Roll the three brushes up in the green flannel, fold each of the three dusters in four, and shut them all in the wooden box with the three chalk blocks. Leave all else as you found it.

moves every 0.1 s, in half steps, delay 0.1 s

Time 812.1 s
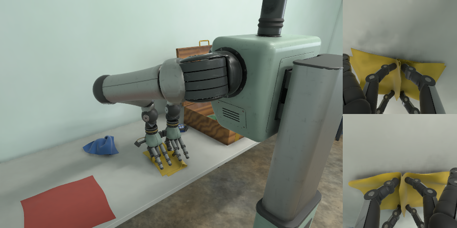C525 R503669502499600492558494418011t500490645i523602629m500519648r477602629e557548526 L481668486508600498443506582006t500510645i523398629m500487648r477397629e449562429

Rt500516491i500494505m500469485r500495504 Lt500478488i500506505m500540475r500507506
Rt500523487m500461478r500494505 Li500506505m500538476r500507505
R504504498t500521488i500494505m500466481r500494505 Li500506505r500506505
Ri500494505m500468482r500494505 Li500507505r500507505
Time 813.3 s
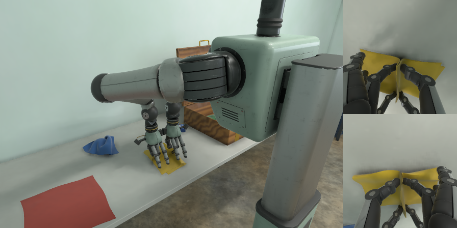C525 R503666502499600491558493419001t500493643i523585642m500511644r477583642e558546527 L481665486508600498443507582000t500508644i523420644m500490647r477419644e448560428

R506460496 L504462496
R506456496i500496502 L504458496
R506454494 L504454494
R508452494 L506452492
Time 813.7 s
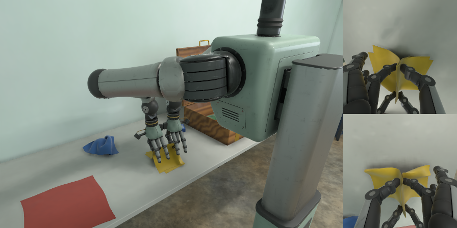C525 R504657501499600491558493419001t500493643i523579645m500511644r477579645e560540529 L481656485508600498443506582000t500508644i523423645m500490647r477420645e446556427

R508450492502500500500 L508450492e494464500
R510446492 L508448492500500502500e496450506
R510442490504500500500 L508444490500500504500e496440504
R512442490e504456496 L510442488502500504500e500438502
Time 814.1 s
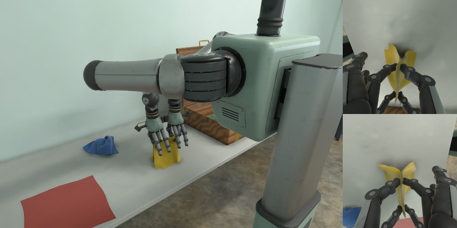C525 R505646499499600492558494418001t500493643i523577645m500511644r477578645e562533530 L482646483507600498443506582000t500508644i523423645m500490647r477421645e445548426

R512440488504498500500e504454496 L510440488e500432500
R510438488504498500500 L508440488502500502500e504436500
R508458492504500500500 L506458490500500502500e502458500
R504482496 L504482494e502486502
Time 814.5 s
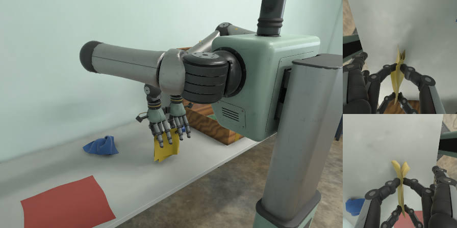C525 R507633497499600495558497419001t500493643i523577646m500511644r477578645e564523530 L484633481505600500442503582000t500508644i523423645m500490647r477421645e444533425

R502496500 Le502498504
hold
hold
hold
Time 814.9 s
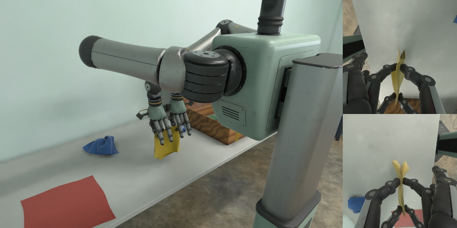C525 R507631497499600496558498419001t500493643i523577646m500511644r477578645e564521530 L484631481505600499442503582000t500508644i523423645m500490647r477421645e444531425

hold
hold
hold
hold
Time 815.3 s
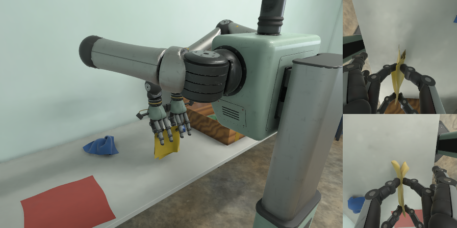C525 R507631497499600496558498419001t500493643i523577646m500511644r477578645e564521530 L485631481505600499442503582000t500508644i523423645m500490647r477421645e444531425

hold
hold
hold
hold
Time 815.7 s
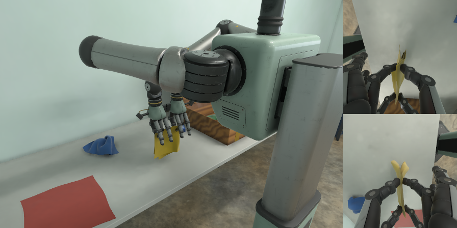C525 R507631497499600496558498419001t500493643i523577646m500511644r477578645e564521530 L485631481505600499442503582000t500508644i523423645m500490647r477421645e444531425

hold
hold
hold
hold
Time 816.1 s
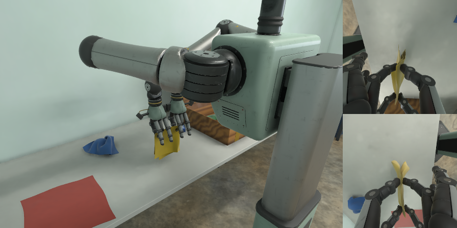C525 R507631497499600496558498419001t500493643i523577646m500511644r477578645e564521530 L485631481505600499442503582000t500508644i523423645m500490647r477421645e444531425

hold
hold
hold
hold
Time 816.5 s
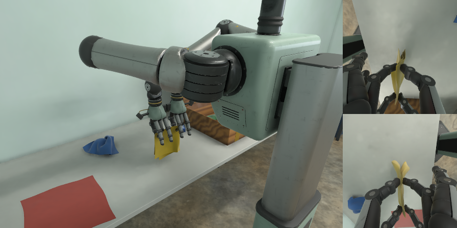C525 R507631497499600496558498419001t500493643i523577646m500511644r477578645e564521530 L485631481505600499442503582000t500508644i523423645m500490647r477421645e444531425

hold
hold
R510476500500498500500 L510474498500498502500e506476504
R518452500500496500500 L520452496500496502500e510454504
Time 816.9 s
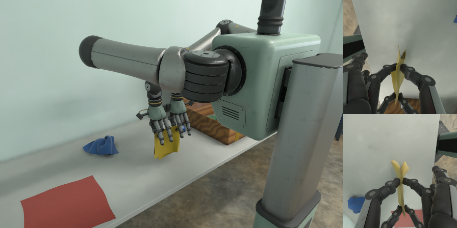C525 R507631497499600496558498419001t500493643i523577646m500511644r477578645e564521530 L485631481505600499442503582000t500508644i523423645m500490647r477421645e444531425

R524440500500496500500 L526440494500496500500e508458500
R522440498500494500500 L526440494500496500500e508462500
R520444500 L524442496500494500500e514448502
R518444500500496498500 L522444496500494500500e516444500
